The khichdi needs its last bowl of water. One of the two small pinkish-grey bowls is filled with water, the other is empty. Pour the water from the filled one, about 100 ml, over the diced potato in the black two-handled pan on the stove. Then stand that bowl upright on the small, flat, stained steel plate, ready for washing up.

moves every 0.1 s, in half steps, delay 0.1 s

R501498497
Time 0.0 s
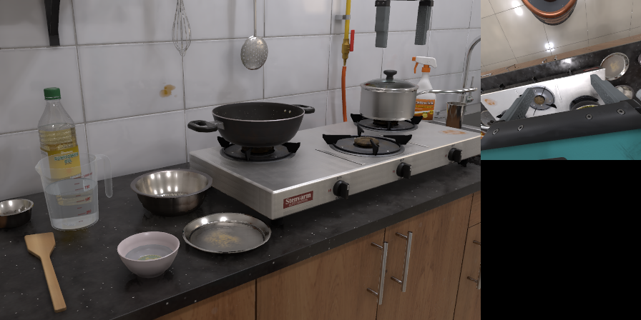C518 R578518483500600500419500442110

R495502494503496501500
R482508486505492502500
R462518472511484504500
R441528455516474506500
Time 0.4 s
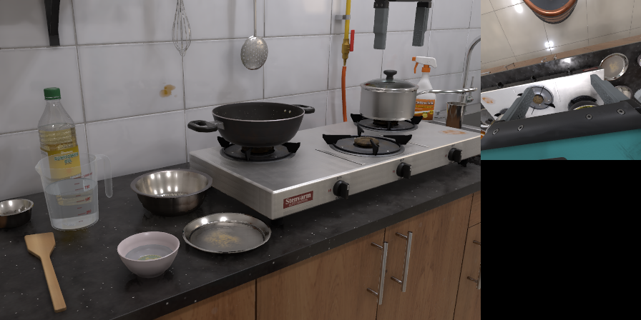C518 R576519482499600502420501440110

R422538442520466508500
R412544436523462511500
R405548435524462513500
R404550433523460516500
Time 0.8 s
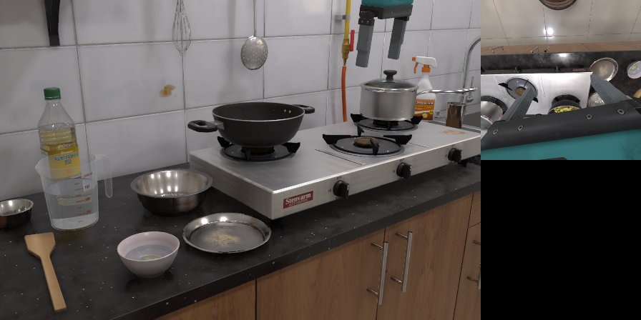C518 R563526473494599513433505426110

R401550432523460516500
R400552430521460517495
R398552429521460517500
R397554427519460517490
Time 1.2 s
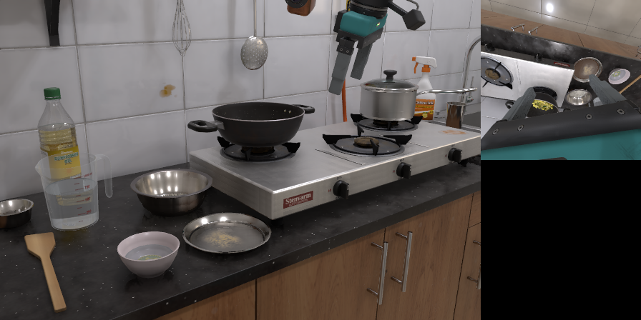C518 R545535461482596523452512413105

R394556426520460519500
R395558424518460520487
R394560426518462520500
R394560426516462519487
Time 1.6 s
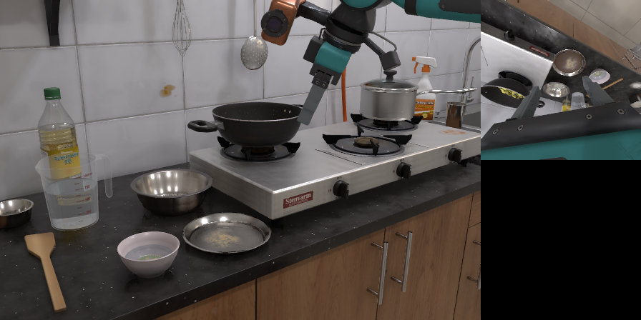C518 R527546449466590528472519406082

R395560428516464519500
R397562427514464520488
R397564427514466520500
R398568429513468518491
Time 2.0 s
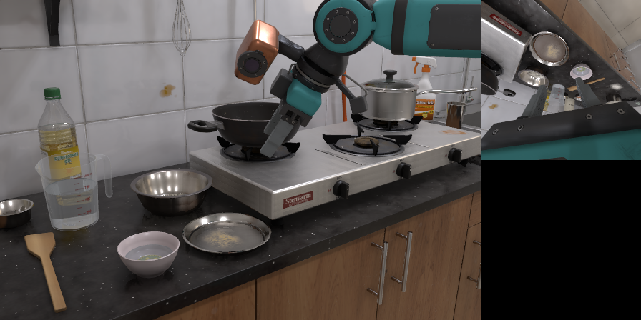C518 R509557437451583528490526404057

R398570431511470519500
R399574433510470517496
R403578435509472518500
R405582441508474516500
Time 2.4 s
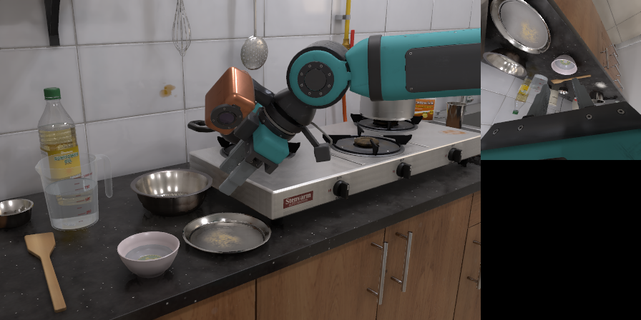C518 R491569425439576524504533406044

R412588449506480513500
R419592456504484509500
R435586471
R457570483499494503500
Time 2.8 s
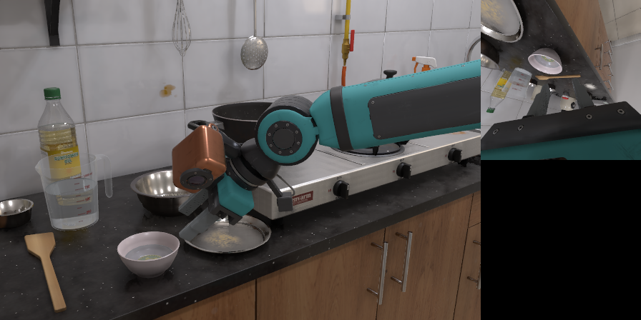C518 R475585417432570519513537408044

R480542494
R493518499
hold
hold
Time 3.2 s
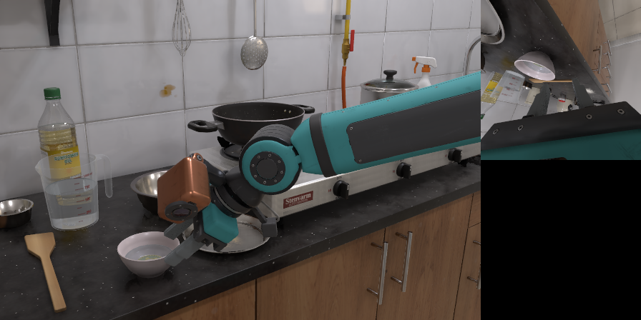C518 R471592415431570518514537408044

hold
hold
hold
R504496498
R506494499
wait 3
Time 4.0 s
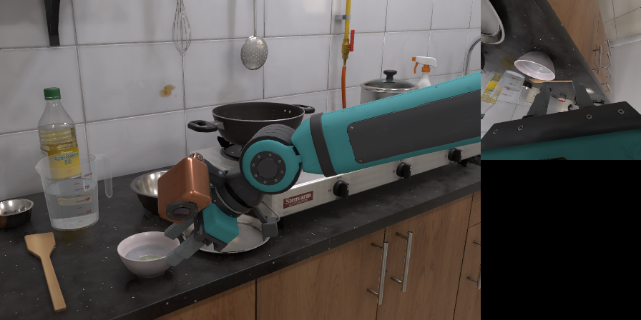C518 R471592415431570517514537408044

R500498500
R491504509501500502500
R479514521
R462528531501502502500
R453540536500504500500
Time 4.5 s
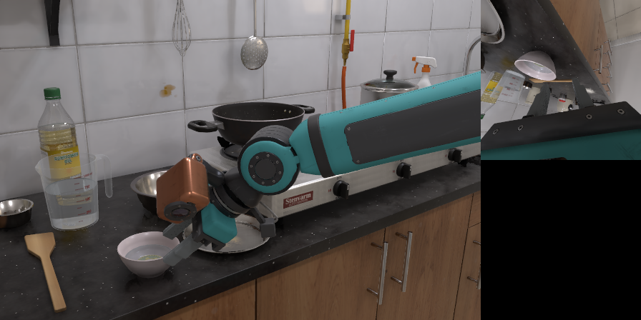C518 R470593417430570518514537408044

R450544530501504502500
R456542523501502502486
R467532514
R477522509
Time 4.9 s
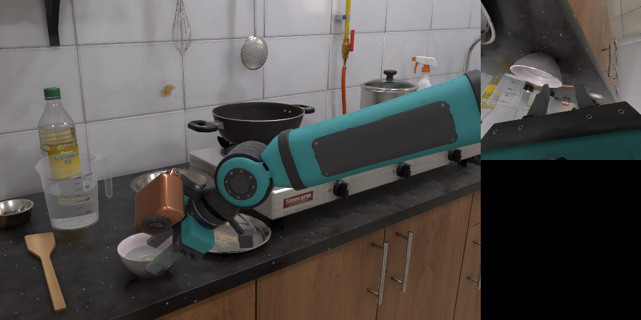C518 R461601422431569519512537408040

hold
hold
hold
R502496499500500500470
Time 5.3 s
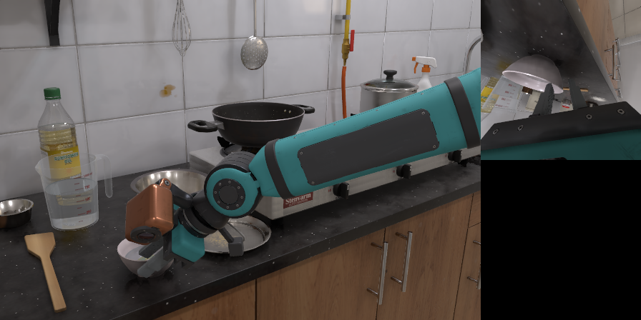C518 R458604424430569519512537408030

hold
hold
hold
hold
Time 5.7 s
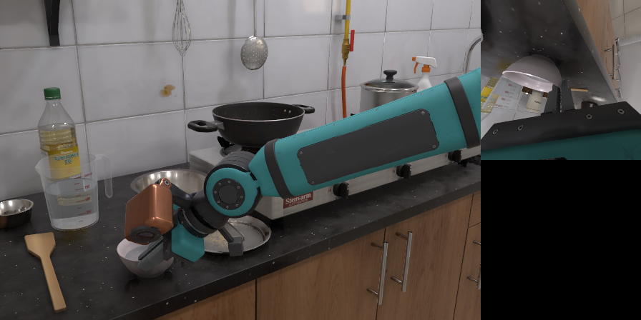C518 R458604423431569519512537408004

hold
R503488501
R503476501
R504456503
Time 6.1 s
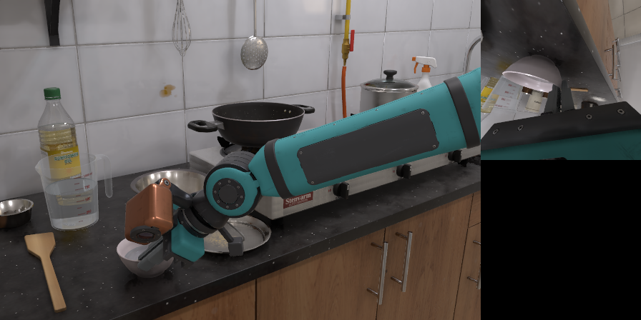C518 R458604423431569519512537408004

R506434504
R507410510501502502500
R509392518501506502500
R513380532503508501500
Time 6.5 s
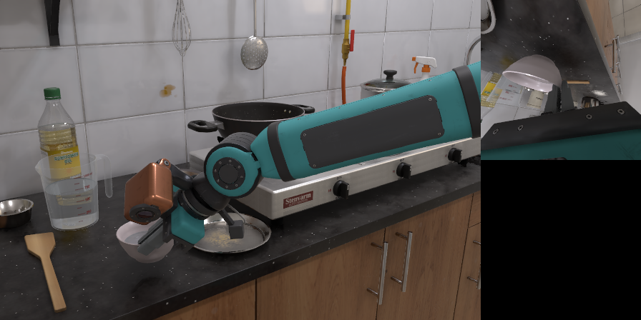C518 R458595424431569519512537408004

R516374543503512501500
R520374557503516501500
R524380568500520500500
R526390583500522500500
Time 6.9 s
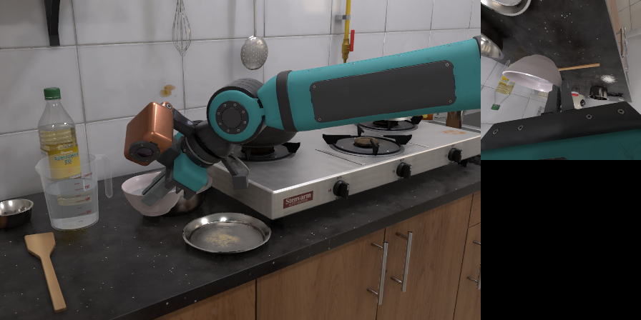C518 R461574431432569524506538407004

R531400594501526502500
R535416605503528501500
R539432614503530501500
R541446624503530501500
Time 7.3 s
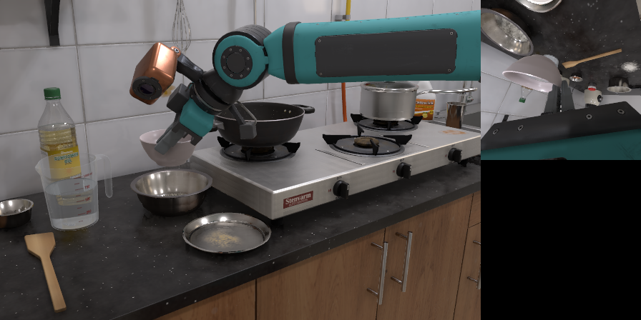C518 R465557446436569533492537407004

R544458630501530502500
R547466631501530502500
R547474632503528501500
R547480632502528499500
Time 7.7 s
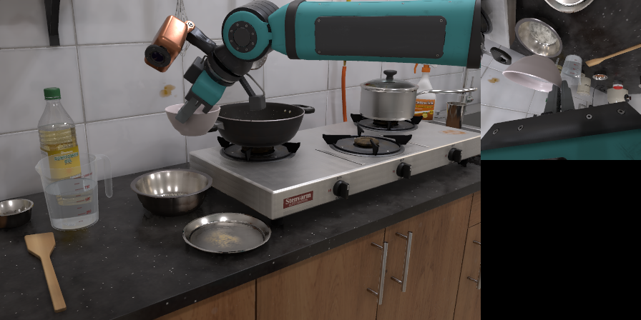C518 R472549468443569543476537410004

R547486632502526499500
R549490632502524499500
R548494630503520501500
R549496625503516501500
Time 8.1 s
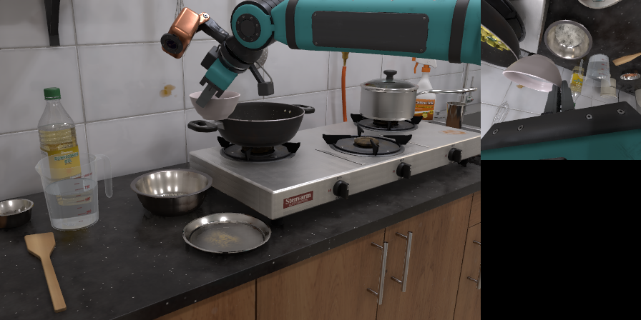C518 R480547491450570552463537415004

R547496617503512501500
R543498599502510499500
R534500581
R527498556
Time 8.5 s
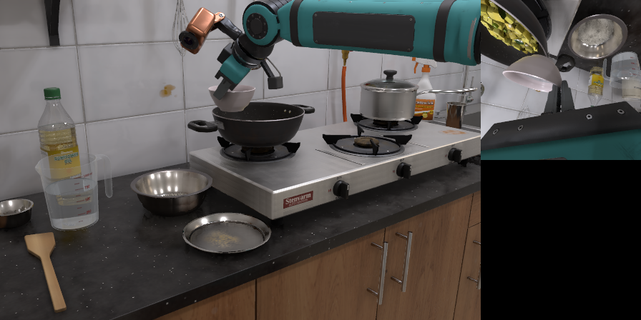C518 R487547511455569556456537418004

R519500540
R511498519
hold
hold
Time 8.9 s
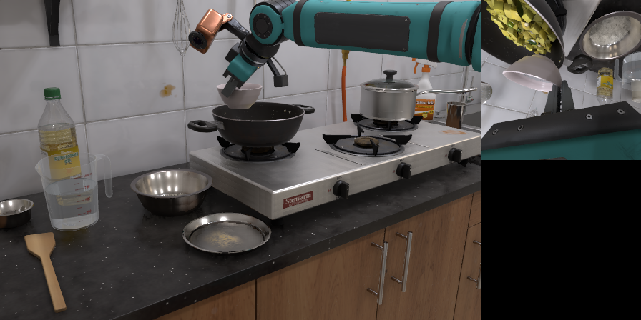C518 R491547520456569557455537419004

hold
hold
R503494501497500504500
R503492501493500508500
